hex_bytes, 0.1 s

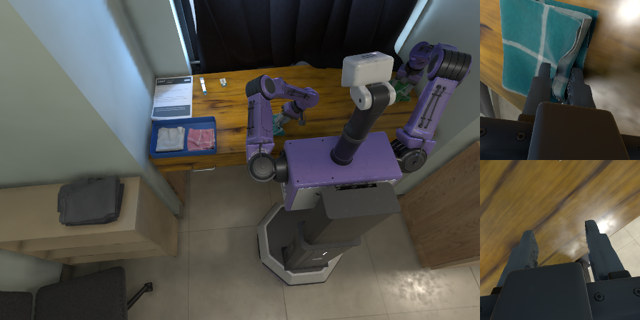R 701 1018 897, 0 100 -1, 86 0 -50, 56. L 149 1150 829, -57 82 -3, 82 57 3, 22. Base. Camera 1179, -4 88 47, 100 4 0

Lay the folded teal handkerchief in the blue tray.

8008008008008008006898038397DE78F7F8804C2D800800800
